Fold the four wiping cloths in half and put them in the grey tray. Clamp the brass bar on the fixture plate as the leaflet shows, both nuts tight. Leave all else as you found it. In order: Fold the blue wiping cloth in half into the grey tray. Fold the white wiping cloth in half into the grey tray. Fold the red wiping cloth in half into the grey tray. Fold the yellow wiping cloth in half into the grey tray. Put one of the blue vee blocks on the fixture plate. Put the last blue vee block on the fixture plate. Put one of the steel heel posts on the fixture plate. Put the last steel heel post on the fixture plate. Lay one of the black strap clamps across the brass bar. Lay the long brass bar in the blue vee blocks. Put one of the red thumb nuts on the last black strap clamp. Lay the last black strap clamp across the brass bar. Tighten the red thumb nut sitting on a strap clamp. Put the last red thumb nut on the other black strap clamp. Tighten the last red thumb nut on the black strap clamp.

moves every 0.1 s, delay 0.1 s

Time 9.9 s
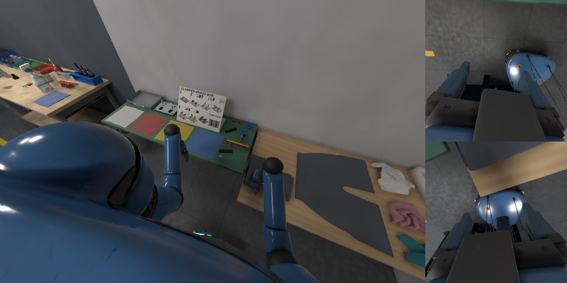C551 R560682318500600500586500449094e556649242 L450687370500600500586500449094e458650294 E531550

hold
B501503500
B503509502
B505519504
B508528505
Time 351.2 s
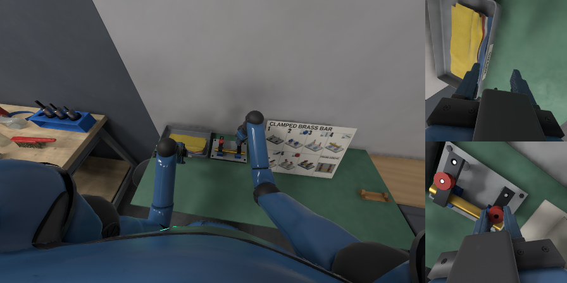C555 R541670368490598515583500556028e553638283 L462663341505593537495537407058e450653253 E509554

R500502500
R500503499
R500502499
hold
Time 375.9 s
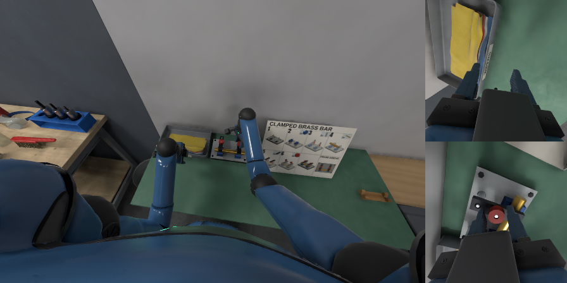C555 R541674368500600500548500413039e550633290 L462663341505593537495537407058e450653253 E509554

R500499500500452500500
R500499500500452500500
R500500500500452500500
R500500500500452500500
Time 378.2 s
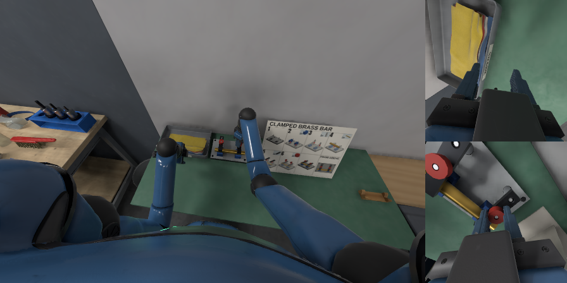C555 R541674368500600500568500573028e550633290 L462663341505593537495537407058e450653253 E509554

R500500499500529500500
R500500499500536500500
R500500499500539500500
R500500499500541500500
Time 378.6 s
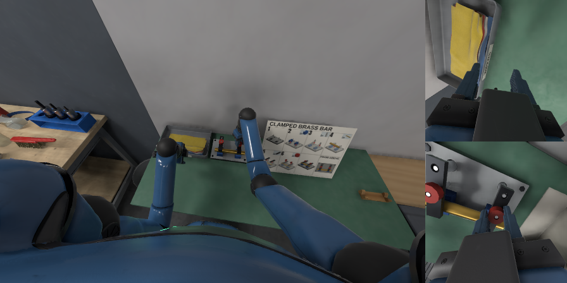C555 R541674368500600500594500535028e550633290 L462664341505593537495537407058e450653253 E509554

R499500499500541500500
R499500499500540501500
R499500499500540501500
R499500499500541500500
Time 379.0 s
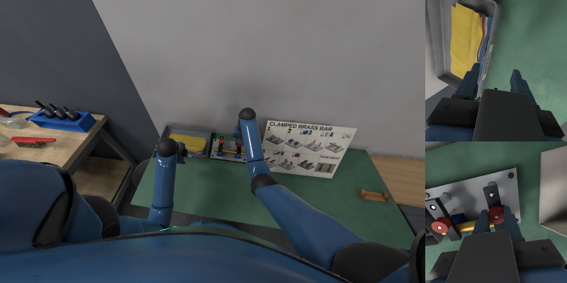C555 R541674368500600500597500475028e550633290 L462663341505593537495537407058e450653253 E509554

R499500499500541501500
R499500499500540501500
R499500499500540501500
R499500499500541501500
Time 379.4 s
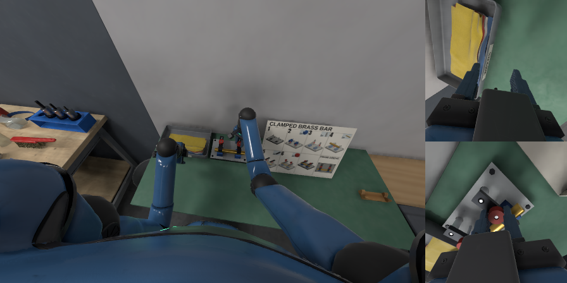C555 R541674368500600500565500424028e550633290 L462663341505593537495537407058e450653253 E509554

R499500499500541501500
R499500499500540501500
R499500499500540500500
R499500499500541500500
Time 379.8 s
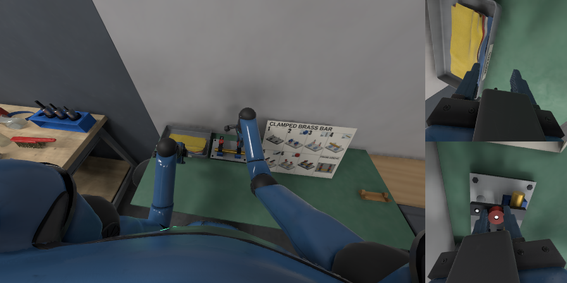C555 R541674367500600500510500400028e550633290 L462663341505593537495537407058e450653253 E509554

R499500499501541500500
R499499499501540500500
R499499500500540500500
R499499500500540500500
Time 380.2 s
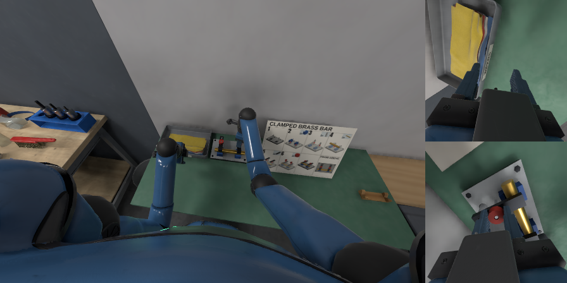C555 R541674367500600500451500413028e550633290 L462664341505593537495537407058e450653253 E509554

R499499500501541500500
R499499500501539500500
R499499500500532500500
R499499500500523500500
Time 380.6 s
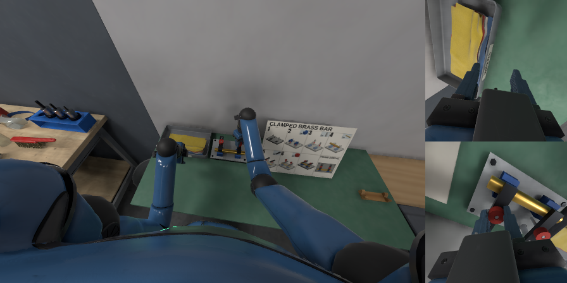C555 R541674367500600500411500455028e550633290 L462663341505593537495537407058e450653253 E509554

R499499500500512500500
hold
hold
R499499500500500500511
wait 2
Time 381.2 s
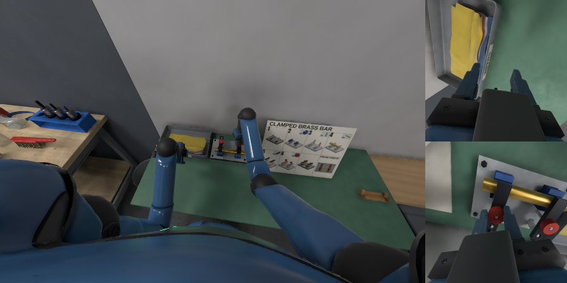C555 R541674367500600500405500470028e550633290 L462663341505593537495537407058e450653253 E509554

hold
hold
hold
R501500500500498500500
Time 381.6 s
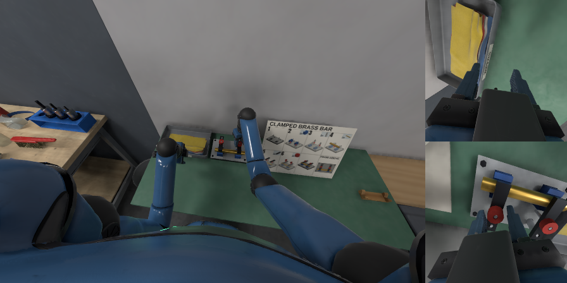C555 R541674367500600500405500470039e550633290 L462663341505593537495537407058e450653253 E509554

R501500500500490500500
R500500500500479500500
R500500500500466500500
R500499499500457500500
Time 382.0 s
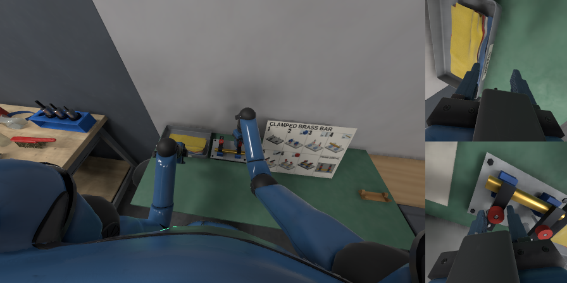C555 R541674368500600500414500449039e550633290 L462663341505593537495537407058e450653253 E509554

R500499499500453500500
R500500500500452500500
R500500500500452500500
R500500500500451500500
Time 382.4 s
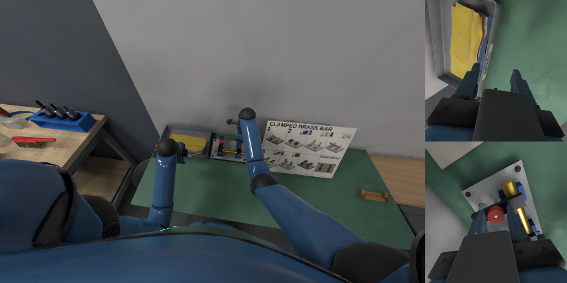C555 R541674367500600500468500405039e550633290 L462663341505593537495537407058e450653253 E509554

R500500500500451500500
R500500500500452500500
R500499499500452500500
R500499499500452500500
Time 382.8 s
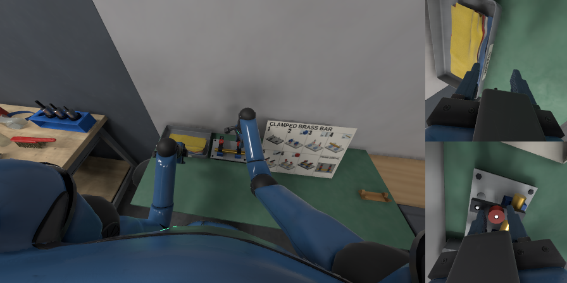C555 R541674368500600500541500409039e550633290 L462663341505593537495537407058e450653253 E509554

R500500500500452500500
R500500500500452500500
R500500500500452500500
R500500500500452500500
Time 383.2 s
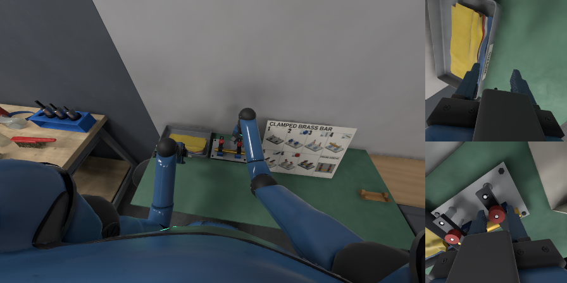C555 R541674367500600500591500459039e550633290 L462663341505593537495537407058e450653253 E509554

R500500500500452500500
R500499500500452500500
R500499499500452500500
R500500499500453499500
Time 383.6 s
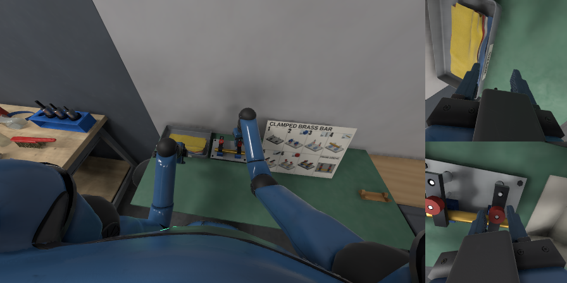C555 R541674368500600500595500531039e550633290 L462663341505593537495537407058e450653253 E509554

R500500500500462499500
R500500500500473500500
R500500500500485500500
hold
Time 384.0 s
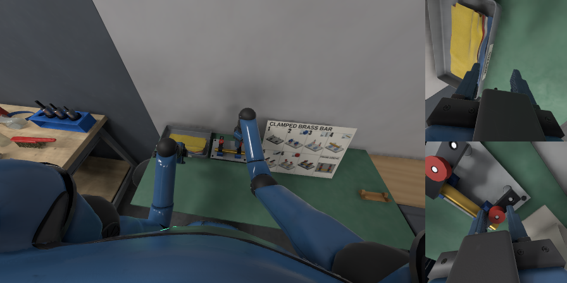C555 R541674367500600500568500573039e550633290 L462663341505593537495537407058e450653253 E509554

R500499500
hold
R500499500500501500461
hold
hold
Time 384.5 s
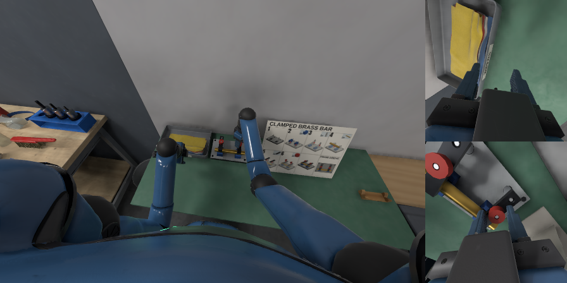C555 R541674367500600500567500574039e550633290 L462663341505593537495537407058e450653253 E509554

hold
hold
R500500499
hold
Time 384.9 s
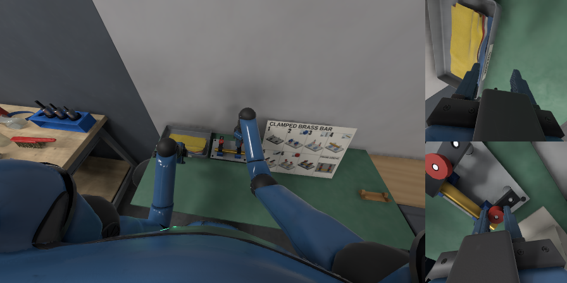C555 R541674368500600500567500574028e550633290 L462663341505593537495537407058e450653253 E509554

hold
R500500499500514500500
R500500499500529500500
R500500499500534500500
R500500499500534500500
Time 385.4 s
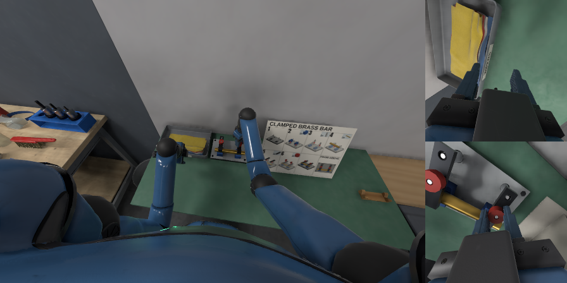C555 R541674367500600500585500553028e550633290 L462664341505593537495537407058e450653253 E509554

R500500499500534500500
R499500499500535501500
R499500499500535501500
R499500499500534500500
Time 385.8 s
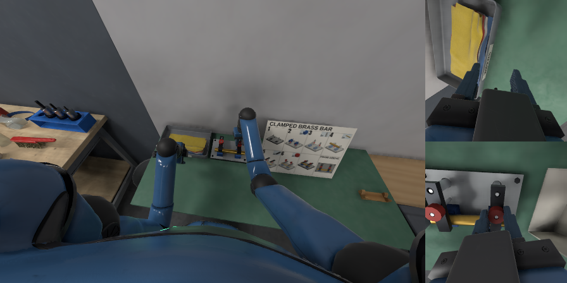C555 R541674368500600500600500503028e550633290 L462664341505593537495537407058e450653253 E509554

R499500499500534501500
R499500499500535501500
R499500499500535501500
R499500499500535501500
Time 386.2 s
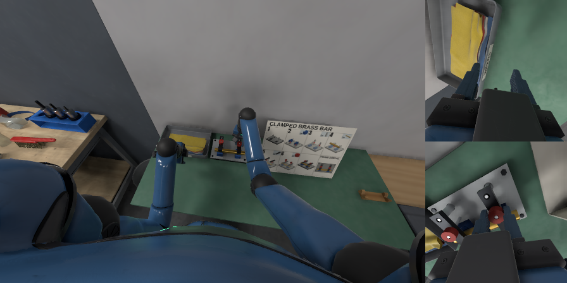C555 R541674368500600500588500453028e550633290 L462663341505593537495537407058e450653253 E509554

R499500499500534501500
R499500499500534501500
R499500499500535501500
R499500499500535500500
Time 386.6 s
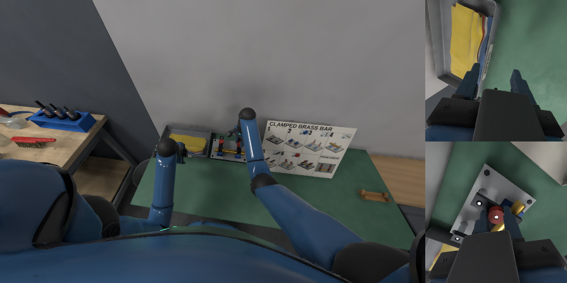C555 R541674367500600500553500415028e550633290 L462663341505593537495537407058e450653253 E509554

R499500499500534500500
R499500499501534500500
R499500499501535500500
R499500499500532500500
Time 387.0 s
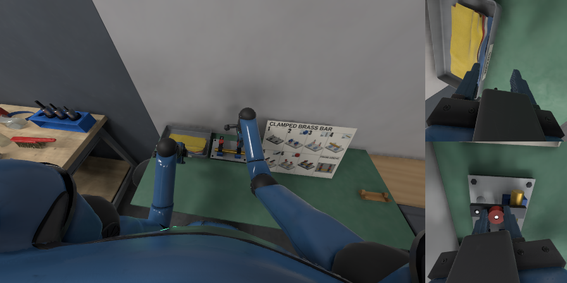C555 R541674367500600500503500400028e550633290 L462663341505593537495537407058e450653253 E509554

R499500499500520501500
hold
hold
R499500499500500500500
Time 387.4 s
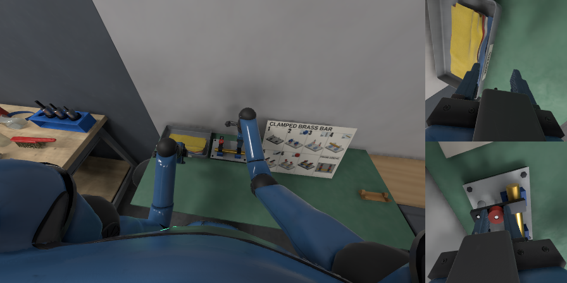C555 R541674367500600500479500402028e550633290 L462663341505593537495537407058e450653253 E509554

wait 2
R499500499500514500500
R499500499500529500500
R499500500500534500500
R499499500500534500500
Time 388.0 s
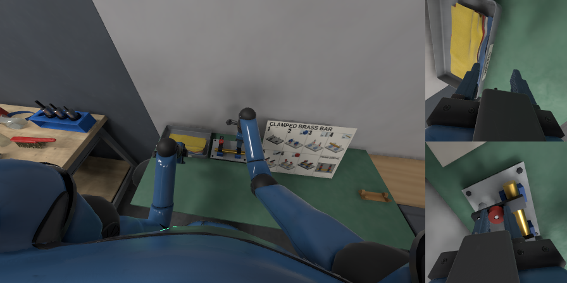C555 R541674367500600500458500409028e550633290 L462663341505593537495537407058e450653253 E509554

R499499500500534500500
R499499500500534500500
R499499500500534500500
R499499500500532500500
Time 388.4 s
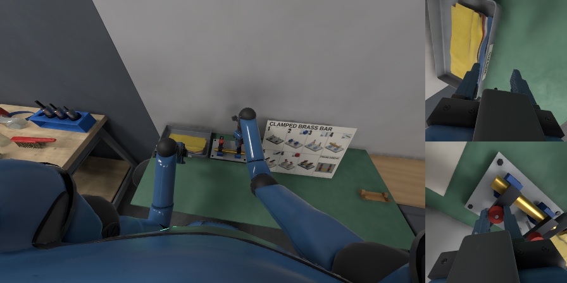C555 R541674367500600500419500442028e550633290 L462663341505593537495537407058e450653253 E509554

R499499500500520500500
R499499500500507500500
hold
hold
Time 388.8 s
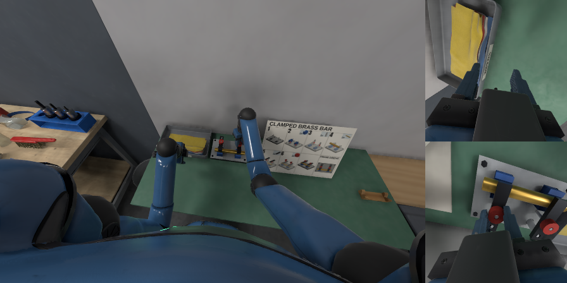C555 R541674367500600500405500470028e550633290 L462663341505593537495537407058e450653253 E509554

R499500500
R500500500500500500511
hold
hold
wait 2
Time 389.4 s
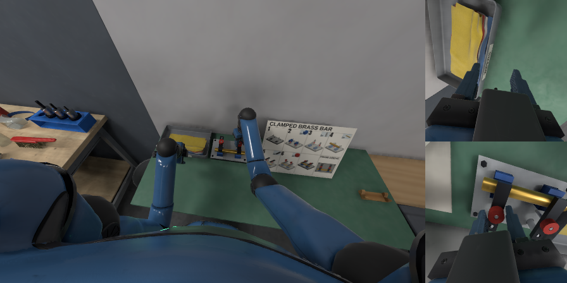C555 R541674368500600500405500470039e550633290 L462663341505593537495537407058e450653253 E509554

R500500500
R500500500500498500500
R500500500500489500500
R500500500501478500500
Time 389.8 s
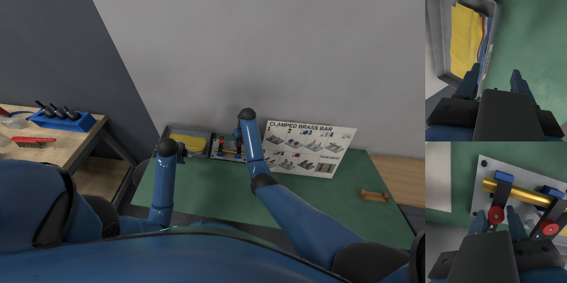C555 R541675368500600500406500467039e550633290 L462663341505593537495537407058e450653253 E509554

R500499499501466500500
R500499499500456500500
R500500500500452500500
R500500500500451500500
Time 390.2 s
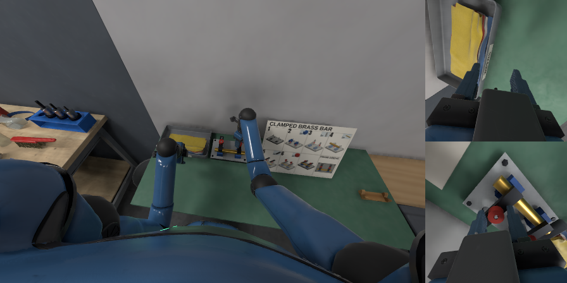C555 R541674367500600500438500422039e550633290 L462663341505593537495537407058e450653253 E509554

R500500500500451500500
R500500500500451500500
R500500500500451500500
R500500499500451500500
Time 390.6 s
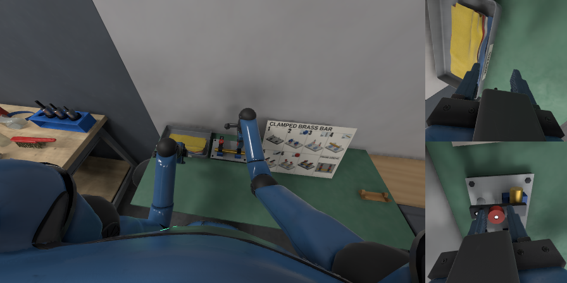C555 R541675368500600500508500400039e550633290 L462663341505593537495537407058e450653253 E509554

R500499499500451500500
R500499500500451499500
R500500500500451499500
R500500500500452500500
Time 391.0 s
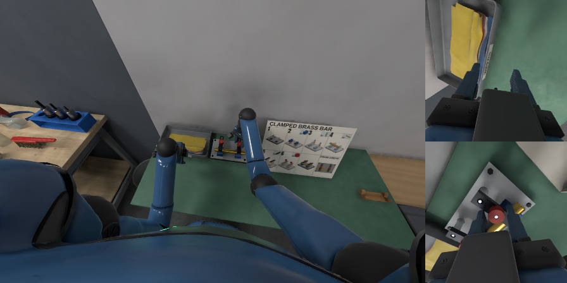C555 R541675368500600500573500432039e550633290 L462663341505593537495537407058e450653253 E509554

R500500500500461500500
R500500500500472500500
R500500500500485500500
R500499500
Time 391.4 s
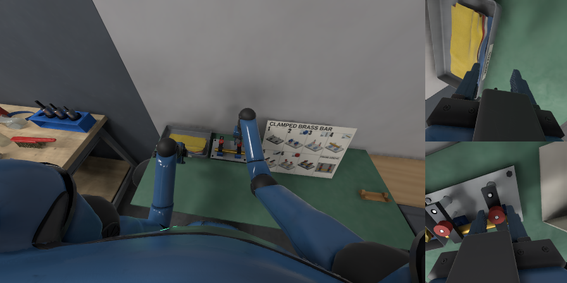C555 R541675367500600500597500478039e550633290 L462663341505593537495537407058e450653253 E509554

hold
R500499499500500500461
hold
R500500500
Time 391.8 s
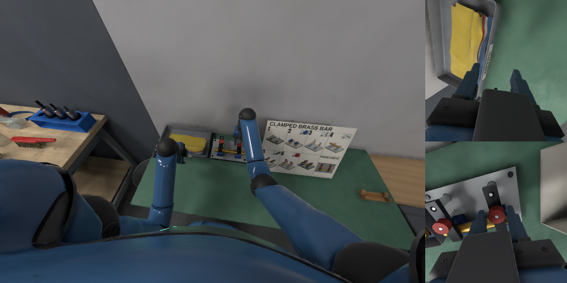C555 R541674367500600500598500479039e550633290 L462663341505593537495537407058e450653253 E509554

hold
hold
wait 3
R500500500500515500500
R500500500500529500500
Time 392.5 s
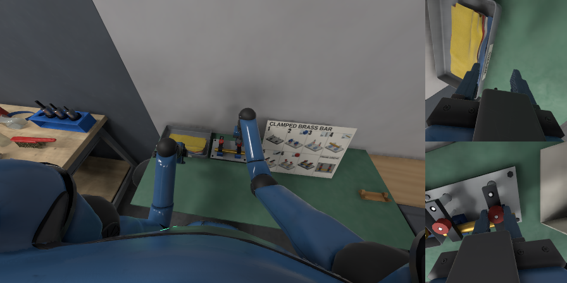C555 R541674368500600500598500479028e550633290 L462663341505593537495537407058e450653253 E509554

R500500500500534500500
R500500500500532500500
R500500500500520500500
R500500500500507500500
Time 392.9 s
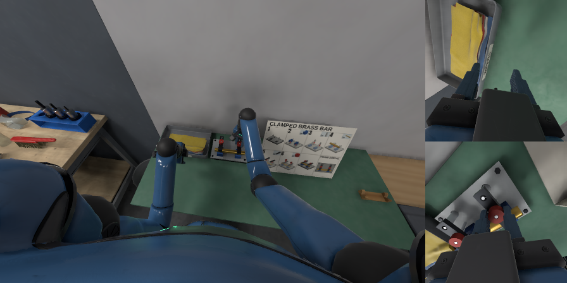C555 R541674367500600500578500438028e550633290 L462663341505593537495537407058e450653253 E509554

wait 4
R501501500
hold
hold
R501501500500514500500
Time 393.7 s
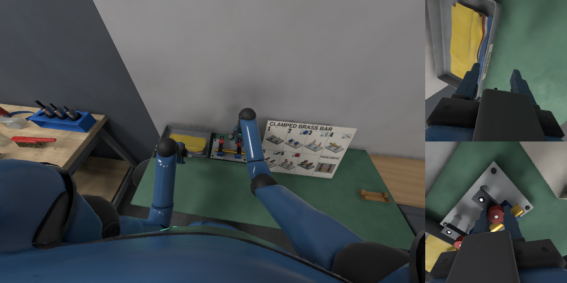C555 R541675368500600500574500433028e550633290 L462663341505593537495537407058e450653253 E509554

R501501500500529500500
R501501500500535500500
R501501500500533500500
R501501500500521500500
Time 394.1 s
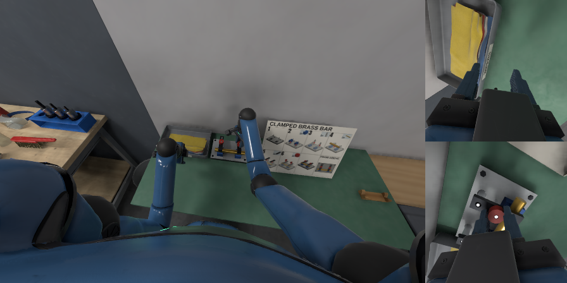C555 R541675368500600500542500409028e550633290 L462663341505593537495537407058e450653253 E509554

hold
hold
hold
R501501500500515500500
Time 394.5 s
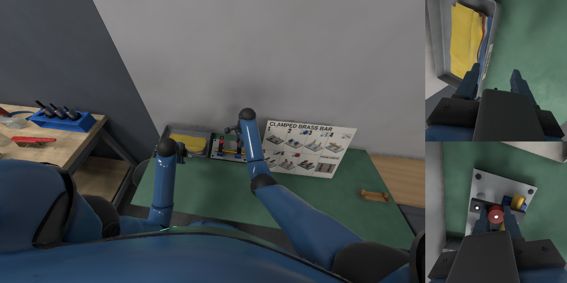C555 R541675368500600500531500405028e550633290 L462663341505593537495537407058e450653253 E509554

R501501500500527500500
R501501500500520500500
R501501500500508500500
hold
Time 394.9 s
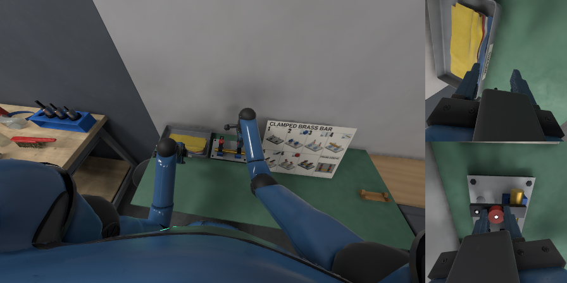C555 R541675368500600500507500400028e550633290 L462663341505593537495537407058e450653253 E509554

hold
R501501500500516500500
R501501500500528500500
R501501500500521500500
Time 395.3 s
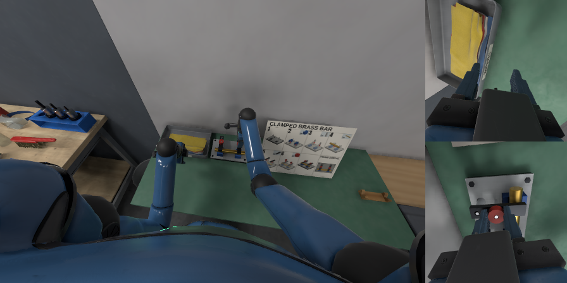C555 R541675368500600500492500400028e550633290 L462663341505593537495537407058e450653253 E509554

hold
R500501500500503500500
hold
R500501500500504500500
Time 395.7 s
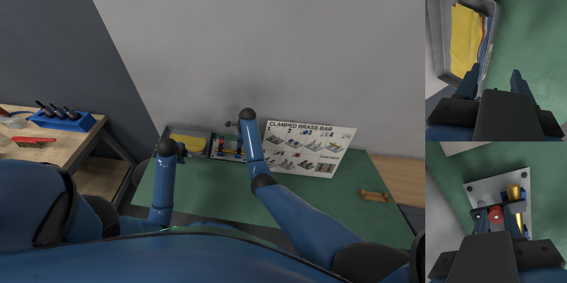C555 R541675368500600500481500402028e550633290 L462663341505593537495537407058e450653253 E509554

R500501500500516500500
R500501500500527500500
R500501500500521500500
R500501500500510500500
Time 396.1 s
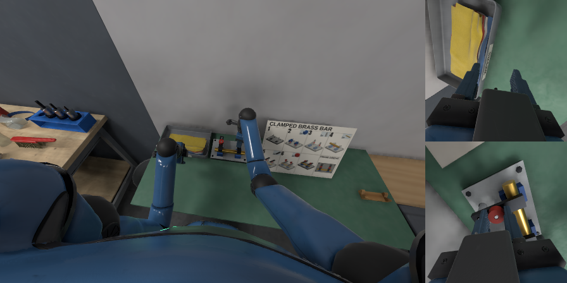C555 R541675368500600500459500409029e550633290 L462663341505593537495537407058e450653253 E509554

hold
hold
R500501500500501500519
hold
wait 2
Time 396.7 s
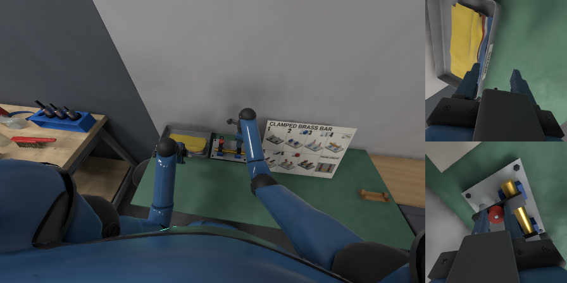C555 R541675368500600500455500411029e550633290 L462663341505593537495537407058e450653253 E509554

hold
R500499500
hold
R500497499
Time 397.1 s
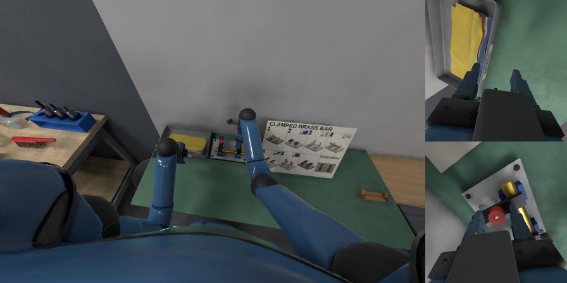C555 R541675368500600500455500411048e550633290 L462663341505593537495537407058e450653253 E509554

R500495500501500500500
R500492500502499500500
R500489500502499499500
R500485500503498499500
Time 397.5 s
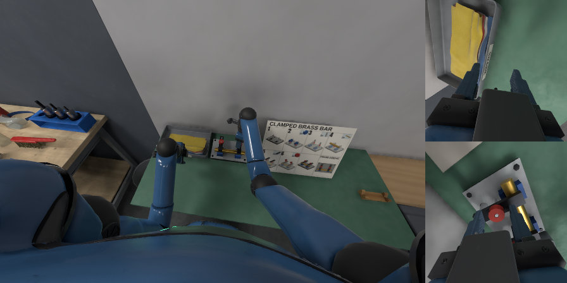C555 R541673368500600502455501411048e550633290 L462663341505593537495537407058e450653253 E509554

R500484498504498499514
R501485492506497499500
R502487486508496499524
R503490478509495498500
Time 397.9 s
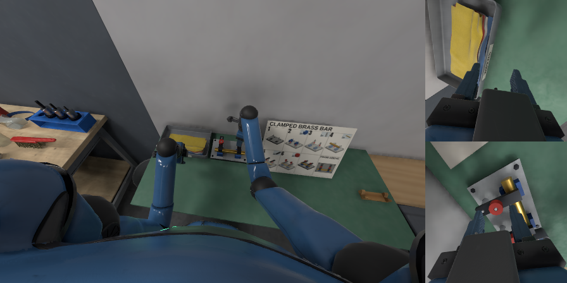C555 R541666366501600508458508410048e550635287 L462664341505593537495537407058e450653253 E509554

R503492472510495497519
R504493467511494497500
R504495464511494497507
R506497462510494496500
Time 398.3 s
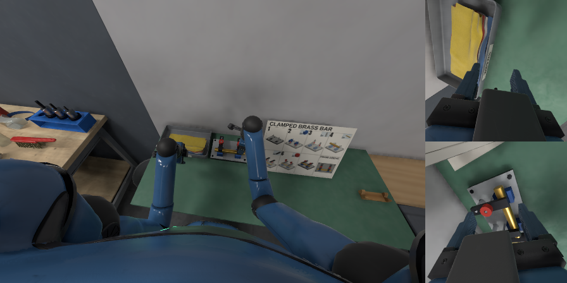C555 R543662355503597524466524409080e551644272 L462663341505593537495537407058e450653253 E509554

R507498462509494496505
R506499465507495497500
R505499470506496498500
R504500478504498499500
